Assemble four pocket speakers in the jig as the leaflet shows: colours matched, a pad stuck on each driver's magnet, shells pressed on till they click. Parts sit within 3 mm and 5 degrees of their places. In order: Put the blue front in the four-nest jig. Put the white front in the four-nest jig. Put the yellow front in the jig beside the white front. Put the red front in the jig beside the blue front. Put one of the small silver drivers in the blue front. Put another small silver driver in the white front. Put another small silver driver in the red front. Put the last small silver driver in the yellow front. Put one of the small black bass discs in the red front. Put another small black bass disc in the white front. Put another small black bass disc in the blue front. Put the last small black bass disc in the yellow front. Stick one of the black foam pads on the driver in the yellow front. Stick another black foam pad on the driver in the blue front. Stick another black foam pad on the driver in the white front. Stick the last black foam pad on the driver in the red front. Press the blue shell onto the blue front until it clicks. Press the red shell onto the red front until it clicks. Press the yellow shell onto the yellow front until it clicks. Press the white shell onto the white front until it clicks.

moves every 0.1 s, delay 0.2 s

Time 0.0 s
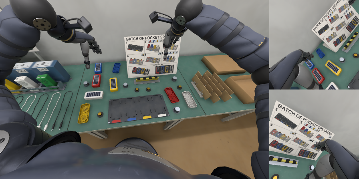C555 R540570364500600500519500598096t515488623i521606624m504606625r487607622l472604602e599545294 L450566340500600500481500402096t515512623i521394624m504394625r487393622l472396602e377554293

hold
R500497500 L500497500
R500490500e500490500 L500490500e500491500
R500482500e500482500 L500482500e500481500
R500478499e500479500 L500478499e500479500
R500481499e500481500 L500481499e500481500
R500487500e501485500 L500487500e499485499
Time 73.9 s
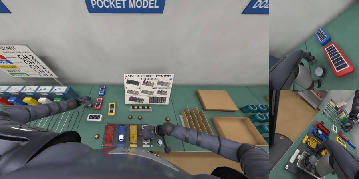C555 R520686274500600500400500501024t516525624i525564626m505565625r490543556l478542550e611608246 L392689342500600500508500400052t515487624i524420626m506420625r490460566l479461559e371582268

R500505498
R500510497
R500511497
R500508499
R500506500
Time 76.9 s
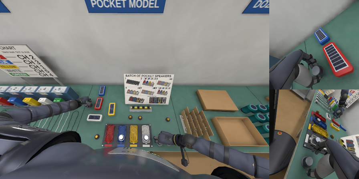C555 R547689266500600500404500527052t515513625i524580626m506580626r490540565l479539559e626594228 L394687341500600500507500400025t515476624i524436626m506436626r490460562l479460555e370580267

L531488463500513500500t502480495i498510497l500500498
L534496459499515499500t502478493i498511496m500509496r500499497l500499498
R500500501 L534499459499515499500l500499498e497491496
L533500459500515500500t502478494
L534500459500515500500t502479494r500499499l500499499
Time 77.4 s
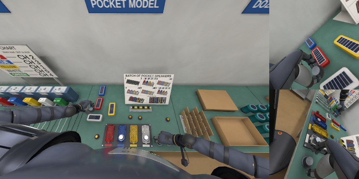C555 R547689266500600500404500527052t515513625i524580626m506580626r490540566l479539559e626594228 L409680322500600500482500402024t515475624i524436626m507436625r490459558l478459552e366570263

L534501458499515500500
L535501459500516499500
L534501459500516499500r499499499
L534500459500515500500
L534500459500515500500
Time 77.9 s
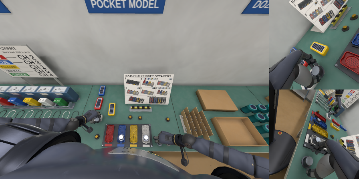C555 R547689266500600500404500527052t515513625i524580626m506580626r490540566l479539559e625595229 L426680302500600501458501409024t515475624i524436625m507436625r490458557l478459551e366571261

L534500459499515500500
L532503460499514500500
L530507464500513499500
L522513474500510499500
L513516484500506500500
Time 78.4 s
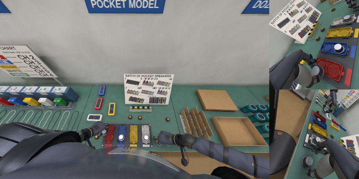C555 R547689266500600500404500527052t515513625i524580626m506580626r490540566l479539559e625595228 L444681280500600500435500424024t515475624i524436625m507436625r490458556l478458551e367579257

L506511493e504510501
L502504498499501500500e501503503
Le499499502
L499499500
L500500500
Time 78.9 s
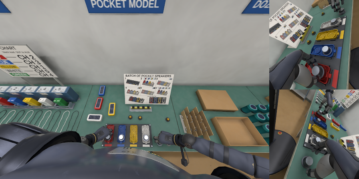C555 R547689266500600500404500527052t515513625i524580626m506580626r490540566l479539559e626594228 L449686274500600500429500430024t515475624i524436625m507436625r490458556l478458551e370586255

L500505500
L501509501
L501509501
L500508501
L500506500
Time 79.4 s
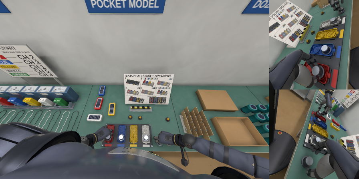C555 R547689266500600500404500527052t515513625i524580626m506580626r490540566l479539559e626594228 L450689274500600500429500430024t515475624i524436625m507436625r490458556l478458551e371588254

L500505499
L500504500t503479494r500499500
L500503500
L500502500
hold
